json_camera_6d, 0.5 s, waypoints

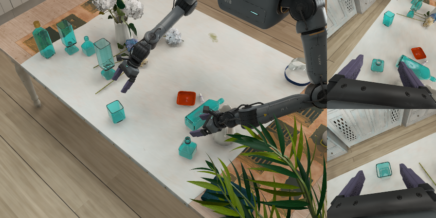R -223 -126 1923, -55 75 36, -51 -64 57, 94. L 157 75 1715, -62 19 77, 47 -69 55, 94. Camera 1621, -5 -64 -77
{"right": {"position": [-0.223, -0.126, 1.923], "rotation": [-0.661, -0.137, -0.738, -0.506, -0.645, 0.573], "gripper": 0.094}, "left": {"position": [0.157, 0.075, 1.715], "rotation": [-0.633, -0.696, -0.339, 0.470, -0.693, 0.546], "gripper": 0.094}}

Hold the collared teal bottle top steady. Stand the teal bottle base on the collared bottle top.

{"right": {"position": [-0.216, -0.055, 2.008], "rotation": [-0.661, -0.137, -0.738, -0.506, -0.645, 0.573], "gripper": 0.094}, "left": {"position": [0.162, 0.146, 1.800], "rotation": [-0.633, -0.696, -0.339, 0.470, -0.693, 0.546], "gripper": 0.094}}
